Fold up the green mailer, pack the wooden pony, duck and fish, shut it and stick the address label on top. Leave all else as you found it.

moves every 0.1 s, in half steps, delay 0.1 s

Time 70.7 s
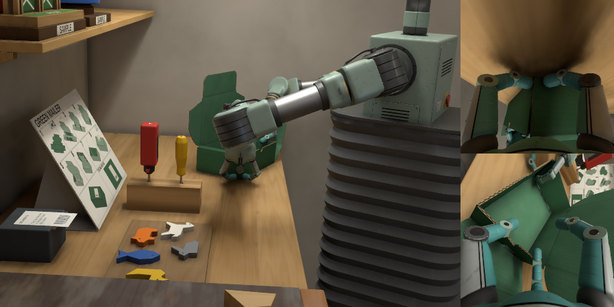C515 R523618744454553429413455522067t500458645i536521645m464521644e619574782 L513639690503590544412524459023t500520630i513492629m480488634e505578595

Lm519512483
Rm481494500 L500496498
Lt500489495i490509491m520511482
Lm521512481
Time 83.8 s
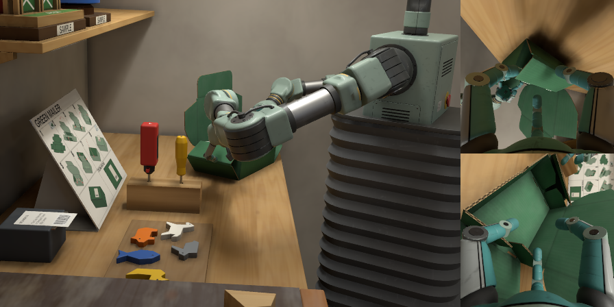C515 R522618744447554434417453528067t500458644i536521645m464521644e622574782 L501616680508571570428552455066t500541643i536480643m465480643e511577571

Rt500498500
hold
L501500504
L501502504
hold
Rt500497501
hold
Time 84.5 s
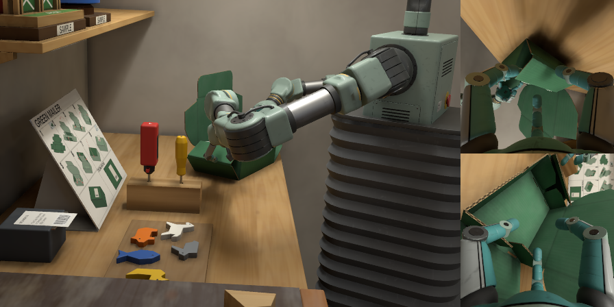C515 R522618744447554434417453528067t500459644i536521645m464521644e622574782 L501616681508571570428552455066t500541643i536480643m465480643e511577571

hold
Rm477498499 L501532504509498496500
L503562506517496495500
L511562516522500498500
L522532528521508504500
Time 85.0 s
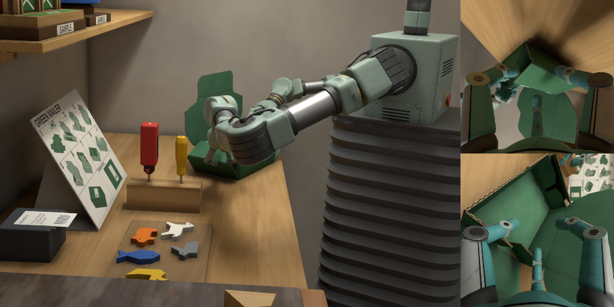C515 R522618744447554434417453528067t500458644i536521645m464520644e622574782 L501621681509568573429555457066t500541643i536480643m465480643e513581571

L531502543512522510500
Rt500497500 L539486552503534516500
Rm477500500 L539482552492540522500
L535484544485538525500
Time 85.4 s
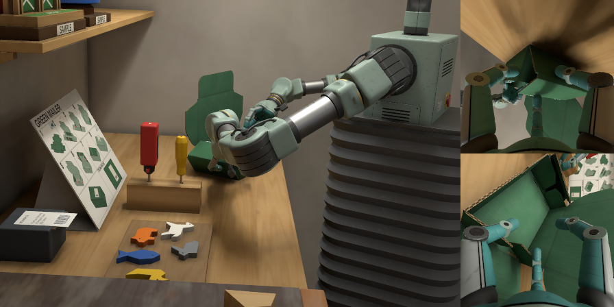C515 R522618744447554434417453528067t500458644i536521645m464520644e622574782 L505624687514562577423556469066t500541643i536480643m465480643e514586574

L524490528485526519500
Rm477501500 L513494514492514512500
hold
hold
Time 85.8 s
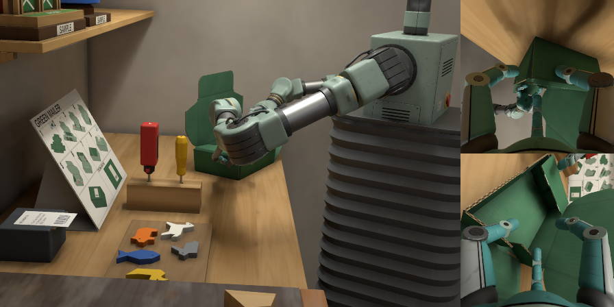C515 R522618744447554434417453528067t500458644i536521645m464520644e622574782 L510622692519569570413544480066t500541643i536480643m465480643e510582582

L500498502
hold
Rm477502500 L503498507489496508500
L508498519472490522500t500498500
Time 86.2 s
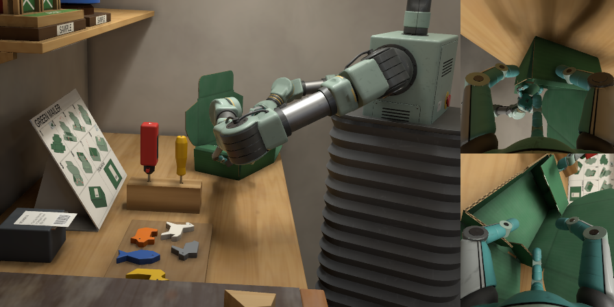C515 R522618744447554434417453528067t500458644i536521645m464520644e622574782 L510622692519569570412544480066t500542643i536480643m465480643e510582582

L509502525459484532500
L507510527456482535500e465454590
L504520522459482532500t500497499i497502499m503501499e471456593
Rm477502500 L501526518461484530500t500494499i492504498m507504498e480464596
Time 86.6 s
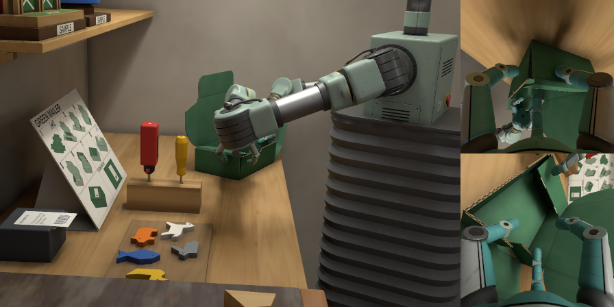C515 R522618744447554434417453528067t500459644i536521645m464520644e622574782 L511624695501584554409523466065t500540643i535480643m465480643e505577592

L500532512458484524500t500495499
Rm477503500 L500534508455484521500t500495498i495503498m505503498
L499536504454484517500i497502498m503502498
L498536500454486515500t500496498i497502498m503502498
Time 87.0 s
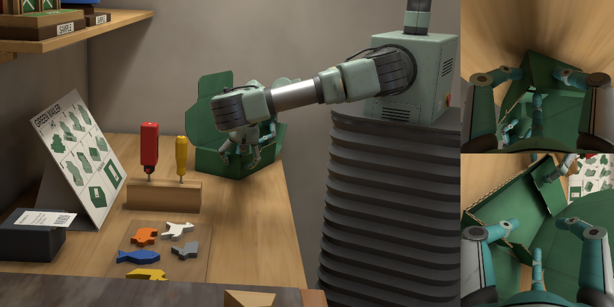C515 R522618744447554434417453528067t500459644i536521645m464520644e622574782 L510629696484593531411500454052t500536641i529483640m471483641e502571608

L498536498454486515500t500496498i496503498m503502498e508468604
Rm476502500 L497538496456488515500t500496498i496503498m504502498e511462600
L499534494462490514500t500496498i495503497m504502498e514460593
L498528490466492513500t500496497i495503497m505502497e516460580
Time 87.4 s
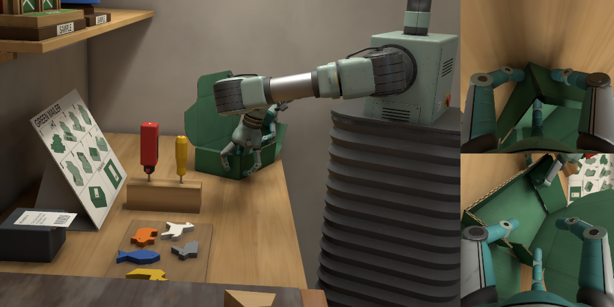C515 R522618744447554434417453528067t500459644i536521645m464521644e622574782 L510636695474596505416480450045t500532639i526485638m475485638e503565625

L500520490473494509500t500496497i495503497m505502497e515468564
L500512488479494506500t500496496i493504493m506504493
L502504487486496503500t500490491i489506490m511507489
L502502487t500488492i488508491m512507490
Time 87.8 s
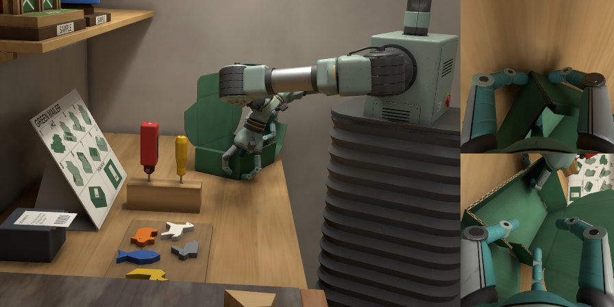C515 R522618744447553434417453528067t500459644i536521645m464521644e622574782 L510639693469594489419467451032t500526634i520488633m480488633e506559637

L502498491t500487494i487508493m512507493
L503498493t500489497m507504499
L501496496502500498500i491508495
Rt500496501 L502496498507502495500t500491495i491509494m503502500
